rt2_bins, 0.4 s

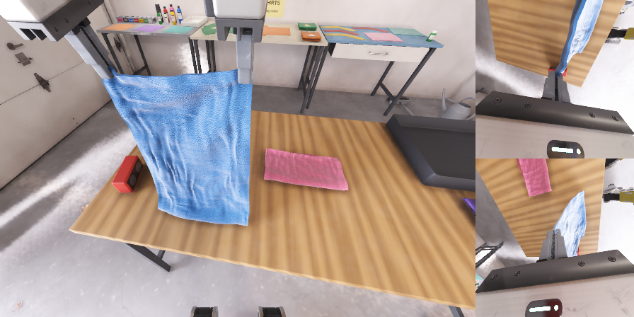R 401 -11 402, 21 -3 -98, -97 15 -21, 3. L 439 229 393, 22 -4 -98, -96 15 -22, 3. Base. Head 0 48. Camera 119 0 518, 67 0 -74, 0 -100 0

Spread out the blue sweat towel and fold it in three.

0 153 124 106 126 117 127 255 153 124 107 126 118 128 253 128 128 128 128 128
